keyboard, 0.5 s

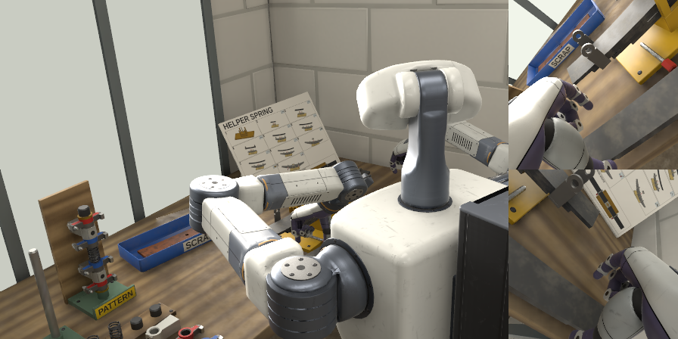R 407 711 1597, 15 97 21, -76 -3 65, 50, tips 15 2 124, 15 91 125, 6 44 74, -10 40 66, -21 39 59. L 77 711 1217, -11 99 -7, 69 2 -72, 49, tips 15 -3 124, 15 -91 125, 6 -43 74, -10 -40 66, -21 -39 59. Base. Camera 1598, -3 38 92, 100 9 0

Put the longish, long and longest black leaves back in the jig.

R> x1 L> z47 thumb 0 15 -1 index 9 -14 -1 middle 0 -60 51
